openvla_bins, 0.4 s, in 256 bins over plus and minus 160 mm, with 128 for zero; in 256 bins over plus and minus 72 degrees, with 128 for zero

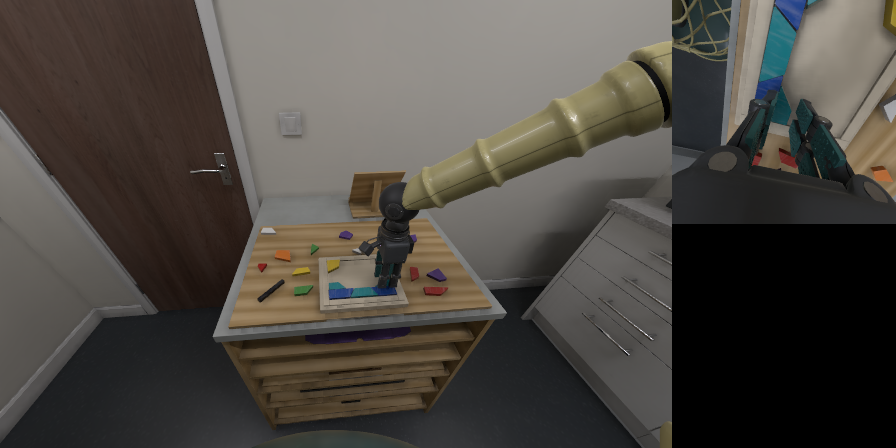R 135 143 608, 0 81 58, -9 -58 81, 27. Base. Camera 531, 0 -82 -58

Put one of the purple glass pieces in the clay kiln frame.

158 94 160 128 147 142 94 128 128 128
